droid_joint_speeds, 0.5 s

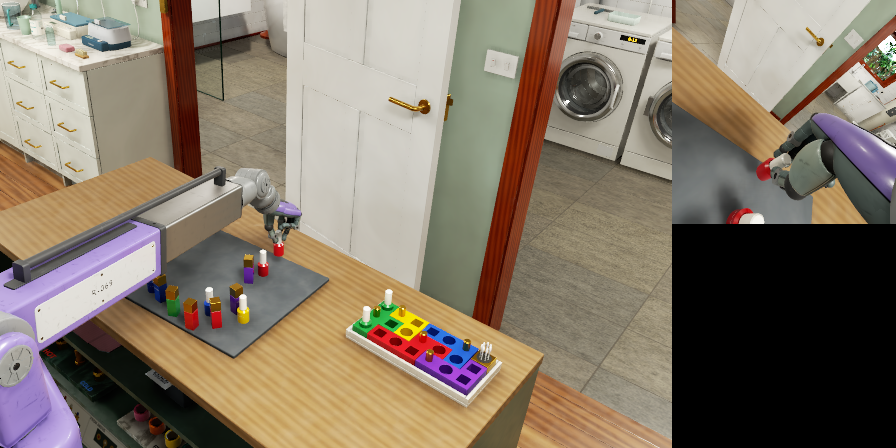R joints -27 83 243 -10 -47 16, 796 368 92, 0 0 -100, 97 26 0, 8, tips 15 34 122, 23 59 122, 6 56 122, -8 30 72, -17 30 63. Torso joints 702. Base. Camera 9 -794 982, 55 66 -52, 78 -62 5

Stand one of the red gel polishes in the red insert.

[0.24, 0.15, -0.073, 0.14, -0.13, -0.23, 1.00, 0.000, 0.010, -0.004, 0.001, -0.005, 0.000, -0.001, -0.004, 0.000, 0.000, -0.002, -0.013, 0.000, 0.000, -0.009, 0.000, 0.000, 0.000, 0.000]
